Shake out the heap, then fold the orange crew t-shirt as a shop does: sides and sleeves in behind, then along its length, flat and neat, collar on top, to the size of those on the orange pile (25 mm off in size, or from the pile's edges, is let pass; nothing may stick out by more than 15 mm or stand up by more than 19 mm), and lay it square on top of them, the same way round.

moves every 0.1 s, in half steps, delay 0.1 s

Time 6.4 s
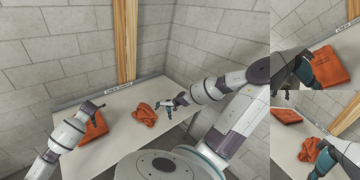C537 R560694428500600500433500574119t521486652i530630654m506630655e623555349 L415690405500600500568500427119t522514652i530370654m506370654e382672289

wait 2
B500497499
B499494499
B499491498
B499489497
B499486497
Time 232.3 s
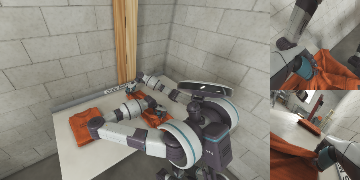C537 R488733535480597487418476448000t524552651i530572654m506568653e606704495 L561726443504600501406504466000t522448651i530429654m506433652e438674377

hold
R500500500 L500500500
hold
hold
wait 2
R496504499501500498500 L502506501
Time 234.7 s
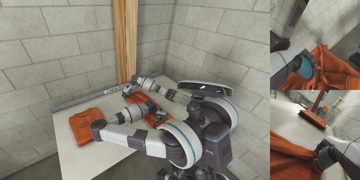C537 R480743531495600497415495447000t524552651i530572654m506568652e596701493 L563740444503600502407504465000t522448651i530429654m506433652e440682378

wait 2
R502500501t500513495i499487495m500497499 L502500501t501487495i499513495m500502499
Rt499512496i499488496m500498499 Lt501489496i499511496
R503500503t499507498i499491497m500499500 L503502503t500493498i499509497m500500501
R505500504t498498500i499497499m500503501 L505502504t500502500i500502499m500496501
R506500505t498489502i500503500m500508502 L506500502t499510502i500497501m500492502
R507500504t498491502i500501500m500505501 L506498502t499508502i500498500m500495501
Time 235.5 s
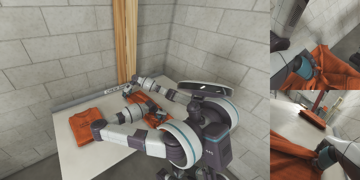C537 R481743531495600497415495447001t523550651i530572654m506570653e597701493 L564740445503600502407504465000t522450651i530429654m506431653e440682379

R507500504t499489502i500505501m500506501 L506500502t500510502i500494501m500494501
R506500505t499496500i500502500m500502500 L506500502t500504501i500498500m500498500
R506500505t500493500i500505500m500504500 L506500502t500505500i500496500m500496500
R505500504t500499500i500501500m500501500 Lt500501500i500499500m500499500
R504502501t500497500i500504500m500504500 L503500503t500503500i500496500m500496500
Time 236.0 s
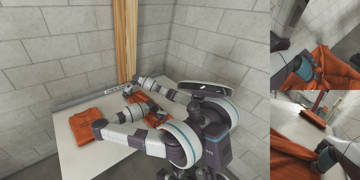C537 R482743532495600497415495447020t521537653i530578654m506577654e598701493 L566740445503600502407504465017t521461653i530424654m506423654e441683380

R503500503t500495500i500506500m500506500 Lt500504500i500495500m500496500
Rm500506500 L503500500
Rt500496500
hold
hold
hold
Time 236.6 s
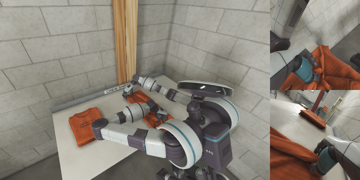C537 R483743533495600497415495447031t521532653i530584655m506584654e598701494 L566740445503600502407504465026t521465653i530419654m506419655e441683381

hold
R502494501502502494500 L502504504501500496500
R502488501505502491500t500501500m500499500 L503506505502502494500
R502484501508502488500 L505506507502504491500
R506486502510502485500i500499500 L506506508503504490500
R508488506510502485500t500503500i500498500 L509506511503506490500
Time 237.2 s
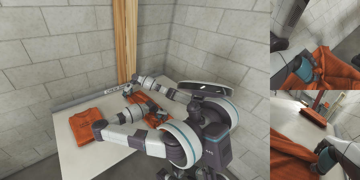C537 R484741533502600501414502448030t521533653i530584655m506583654e598699494 L567740446508600503406509466026t521465653i530419654m506419655e441685380

R511494509508502488500t500501500i500499500m500499500 L511504512504508493500
R514500512506502490500t500502500i500499500 L512502513504510493500
R515500516505502491500t500499500 L511502515502512494500e507502514
R518500516505502494500 L511502515501510496500e507500516
R520502514 L511500512501506496500e508504515
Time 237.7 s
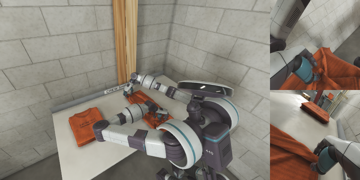C537 R487739536512599507414514450027t522534653i530582655m506582654e597695496 L570741450515599504405516475026t521465653i530419654m506419655e443688381

R520506514 L511502512e507504514
R518504513498500499500 L511500512
R517504511 L509500511
R515506510 L506500508t500501500
R511506509 L503500505
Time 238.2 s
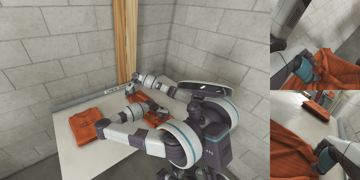C537 R492740540514599507414516451028t521534653i530582655m506582654e600695497 L573741453517598504404517476026t521465653i530419654m506419655e445688385

R509502508 L505500504
hold
hold
Lt500499500
hold
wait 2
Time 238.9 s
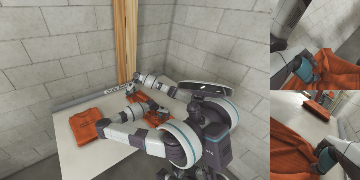C537 R494741541514599507414516451028t521534653i530582655m506582654e601695497 L574741453517598504404517476027t521466653i530419654m506419655e445688386

R500502500
hold
R505500504 L500494500t500499499
R511500509 L500484500t500498500
R520500514t500502500i500499500m500499500 L497474500t500499500i500501500
R523500517t500499500i501500500m500499500e519494508 L497468500t500501500m500501500
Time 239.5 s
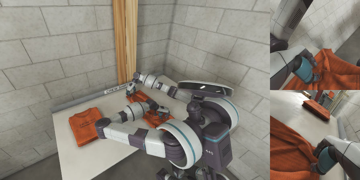C537 R495741542514599508414516451028t521534653i530582655m506582654e602695497 L574739453517598504404517476025t522465653i530419654m506419655e445688386

R524500518t500501500i500499500 L496470499t500501500m500501500
R523500517t500504499i500497499m500499499 L496476499t500499500
R521502515t500506499i499496499m500498499 L488484498500502497500
R517500514 L481490497501502496500t500495499i500503499m500502499
R517500511t500502500i500499500 L471496497501502493500t500499500i500502500m500502500
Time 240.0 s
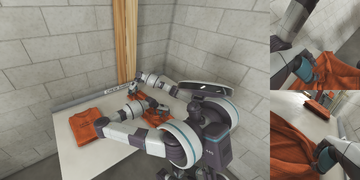C537 R501741546513599507414515451021t522538652i530579654m506580653e606695499 L572733453518598504404518477024t522464653i530420654m506420654e444684385

R515500510 L467498496502502491500t500499500i500501500m500501500
R513500509t500499500 L460498495502504491500t500502501i500498501
R512500510t500498501m500500501 L457498495501504493500t500498500i500502500m500502500
R512502508i500501501 L453498497501502493500i500502500m500501500e485498456
R512502508t500498501 L454500495501502493500t500499500i500501500
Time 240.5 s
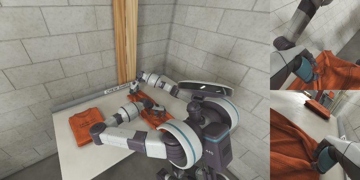C537 R505741548514599508414515451021t521538653i530579654m506580654e609695500 L563732452525597505405526480020t522462653i530422655m506422654e440686374

R510502506i500499500m500499500 L457500495501502493500t500498500i500502500m500502500
R508498506t500501500 L463500497501504493500t500497499m500501499
R507498504500502500500t500501500 L470502498t499500500i501500500m500500501
R507494504499502502500 L477506499500502497500t500499500i500501500m500500501
R509484502497504503500 L482508500t500496499i500503499m500502500
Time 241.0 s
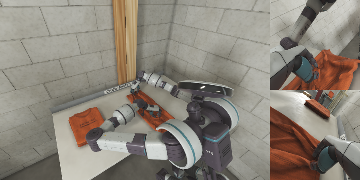C537 R507741550513599507414515451020t521538653i530578654m506579654e611695500 L553732451531595506407531482016t521460653i530423655m506423655e437687364

R511474499499504504500 L483510501t500501500i499500500m500501499
R511468496499504504500m500499500 L484514500t500501501i500499501
R510466495497504503500t500497500i500503500m500502500 L487516500i500499501
R507468495497504503500 L492516501
R505474497 L494512500
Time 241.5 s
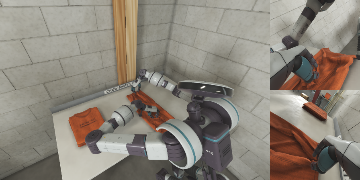C537 R510733549510599506412512454023t521536653i530580654m506580654e615695501 L549735451531595506407532483015t521460654i530424655m506424654e437689361

R504486498499502502500 L497508500
hold
R500500500
hold
Li500501500
L498504499
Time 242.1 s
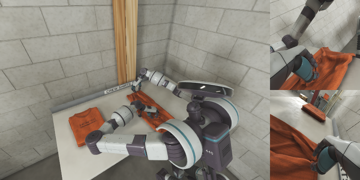C537 R510731549509599505411511455026t521535653i530581654m506581654e617694502 L549737451531595505407531482015t521460654i530424655m506424654e437690360

L497508495502498501500t500499500m500501501
L494512492
L492512491500496503500m500501500
L492514494
L497516497
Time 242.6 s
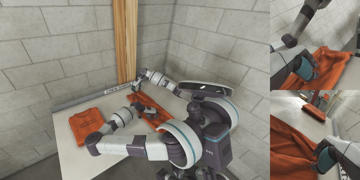C537 R510731549509599505411511455026t521535653i530581654m506581654e617694502 L547739450529595507407530481013t522459654i530425655m506425655e436690358

L500520500
L500520500
L500514500500498500500t500502500i500498500m500498500
L502504501500494500500t500500499i500500499m500500501
L504500501499492502500t500504500i500497500m500497501
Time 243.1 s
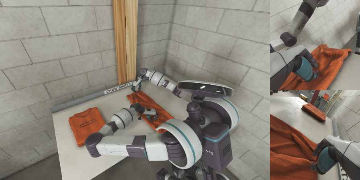C537 R510731549509599505411511455026t521535653i530581654m506581654e617694502 L547743450529595507407530480013t522458653i530424655m506425654e437691357

L506502502499492502500t500502500i501500500m500499500
L506500502499492502500t500506500i500497500m500495499
L504500501500492500500t500503500i500499500m500498499
L504500501502490501500t500507500i500496500m500496500
L503500503500490503500i500498500m500499500
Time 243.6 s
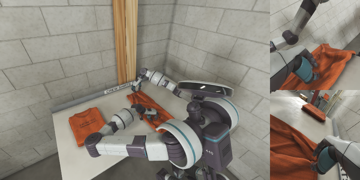C537 R510731549509599505411511455026t521535653i530581654m506581654e617694502 L548743450528596508408529473020t521462653i530422655m506421654e436690357

L505500504500492500500t500509500i500495500m500496500
L504500501500494497500t500506501i500498500m500498500
L503500503501494498500t500508501i500495500m500495500
L503500503501494498500t500506501i500498500m500498500
L503500503503494497500t500508500i500496500m500496500
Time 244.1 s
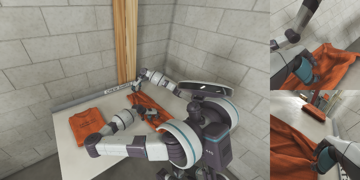C537 R510731549509599505411511455026t521535653i530581654m506581654e617694502 L549742451527596510410529466033t521470653i530416655m506416654e436690356

Lt500506500i500499500m500499500
L502502501500494497500t500508500i500496500m500496500
L503502503500494497500t500506501i500498500m500498500
L503502503501494498500t500508501i500495500m500496500
L503502503501496498500t500506501i500498500
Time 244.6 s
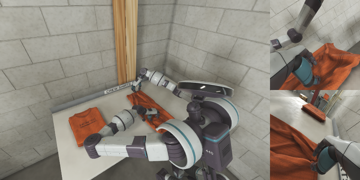C537 R510731549509599505411511455026t521535653i530581654m506581654e617694502 L550742452528595512413531462043t521475653i530412655m506412654e436690355

L504502501500496500500t500508500i500496500m500496500e499494502
L504502501500496500500t500506500i500499500m500498500
L503502503t501509500i500496500m500496500
L503502503500496500500t501506500i500498500m500498500
L503502503t501508500i500496500m500496500
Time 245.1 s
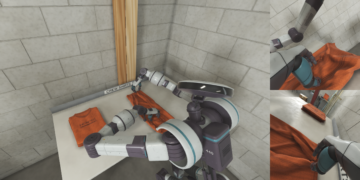C537 R510731549509599505411511455026t521535653i530581654m506581654e617694502 L551741452527595513414530459053t521480653i530407655m506407654e436689355

L503502503500496500500t501506501i500498500m500498500
L505502504t501508500i500496500m500496500
L505502504499498502500t501506501i500498500m500498500
L505504504499498502500t501508500i500496500m500496500
L505504504500496503500t501506500i500498500m500498500
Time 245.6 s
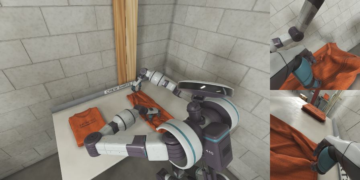C537 R510731549509599505411511455026t521535653i530581654m506581654e617694502 L552741453525596513415529456063t521486653i530403655m506402654e436689357

L503504503497496503500t501508500i500496500m500496500
L503504503497498503500t500505500i500498500m500498500
L505504504497498503500t501508500i500496500m500496500
L505504504t500505500i500498500m500498500
L506504502500498503500t500507499i500495500m500496500
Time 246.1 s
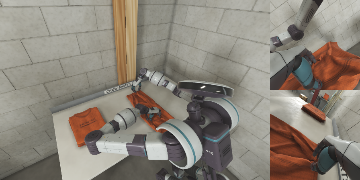C537 R510731549509599505411511455026t521535653i530581654m506581654e617694502 L553741454522597512415525454073t522491653i530398655m506397654e436688360

L505504504499498504500i500497500m500498500
L505504504497498503500t500507499i500496500m500496500
L505504504497498503500t500505500
L503504503497498503500t500506500i500496500m500496500
L503504503499498504500t500505500i500498500
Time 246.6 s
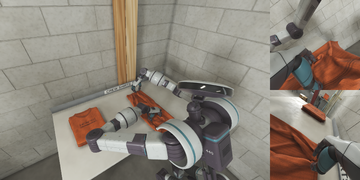C537 R510731549509599505411511455026t521535653i530581654m506581654e617694502 L554742455518598510415521452083t521495653i530392655m505392654e437688363

L505504504499498504500t500506500i500496500m500496500
L505504504497498503500t500504500i500499500m500498500
L505502504t500506500i500496500m500496500
L505502504499498502500t501504500i500498500m500498500
L505504504500498503500t501506500i499495500m500496500
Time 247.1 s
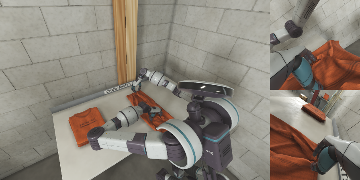C537 R510731549509599505411511455026t521535653i530581654m506581654e617694502 L555742456515599509415517450093t521501653i530388655m505387654e438688366

L505504504500498503500t501504500i499498500m500498500e502496513
L506502502499500502500t500506500i500495500m500495501
L505504504499500502500t500504500i500498500m500497501
L505504504499500502500t500506499i500495500m500495500e508518506
L503504503499498502500i500497500e513538498
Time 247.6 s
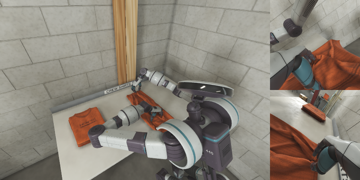C537 R510731549509599505411511455026t521535653i530581654m506581654e617694502 L556742457512599508415514449103t522506653i530382655m505382655e438687370

L502504501499498502500e512538495
Lt500502500
Lt500501500
Lt500497501m501500500
Lt500493501i500502500m501502500
Rt500499500m500501500 L500502500t500489502i500505501m500503500
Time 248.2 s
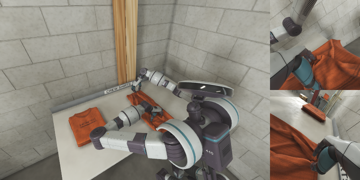C537 R510731549509599505411511455026t521535653i530581654m506581654e617694502 L557742457510599507416512448108t521508653i530380655m506379655e440692370

R497502495496500505500t500498500i500502500m500502500 L503498500503502497500t500484502i500508501m500505500
R490506487492500512500t500499500i500501500m500501500 L507492498505506491500t501482501i500510501m500506500
R490510481491500516500t500496500i500504500m500503500 L510488498508508488500t501482501i500510501m500506500
R488510480490502518500t500499500i500501500m500501500 L510486498508510488500t501487500i500508500m500506500
R488510480490502518500t500496500i500504500m500504500e521528491 L510488498505508491500t500513498i500493498m500498500
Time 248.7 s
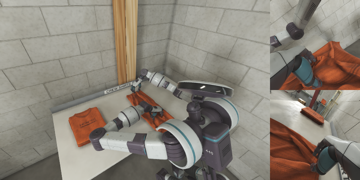C537 R508732546501600500411501455031t521532653i530584654m506584654e618698501 L558741457516598509414519452074t522485655i530393656m506387655e440693368

R488510480490500518500t500499500i500501500m500501500 L508494499502508494500m500499500
R490512481490500518500t500496500i500504500m500504500 L508498499502506494500t499512498i500495499
R489512482490502518500t500496500i500504500m500504500 L509500502502506494500i500500499
R490516484494502513500 L507500501501506496500i500501500
R492522491 L507498501503508497500t500495501i500503501m500502500
